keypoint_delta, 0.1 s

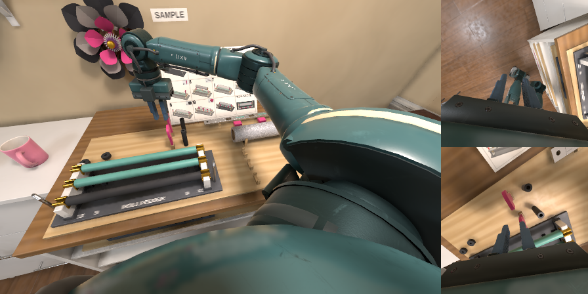R -204 309 458, 0 100 -1, 100 0 -6, 22. L -447 245 -102, 0 100 0, 42 0 91, 32. Base. Head -45 45. Camera 1296, 0 71 71, 100 0 0

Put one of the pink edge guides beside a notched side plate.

R501499538501501493500501512 L500500500 B500500500 E501500
